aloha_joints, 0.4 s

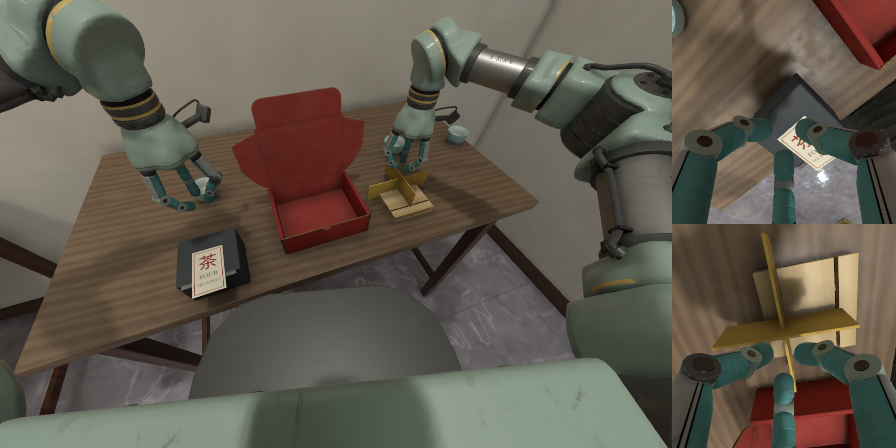R joints 99 35 -94 81 -118 112 35, 568 -219 114, -1 3 -100, -90 43 2, 22, tips 0 -19 147, 16 9 146, -16 9 146. L joints 105 48 -84 116 -118 126 -64, 420 225 183, 0 0 -100, 0 -100 0, 23, tips 0 20 147, 17 -10 146, -17 -10 146. Torso joints 265. Base. Camera 100 -6 492, 60 -5 -80, -9 -100 0
[1.824, 0.846, -1.458, 2.030, -2.056, 2.192, -1.121, 0.16, 0.000, 0.020, 0.147, 0.017, -0.010, 0.146, -0.017, -0.010, 0.146, 1.725, 0.619, -1.632, 1.420, -2.063, 1.954, 0.609, 0.15, 0.000, -0.019, 0.147, 0.016, 0.009, 0.146, -0.016, 0.009, 0.146, 0.265, 0.000, 0.000, 0.000]

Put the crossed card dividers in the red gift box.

[1.825, 0.845, -1.458, 2.032, -2.058, 2.194, -1.119, 0.16, 0.000, 0.020, 0.147, 0.017, -0.010, 0.147, -0.017, -0.010, 0.147, 1.668, 0.547, -1.580, 1.502, -2.145, 1.970, 1.092, 0.17, 0.000, -0.020, 0.147, 0.017, 0.010, 0.147, -0.018, 0.010, 0.147, 0.265, 0.000, 0.000, 0.000]
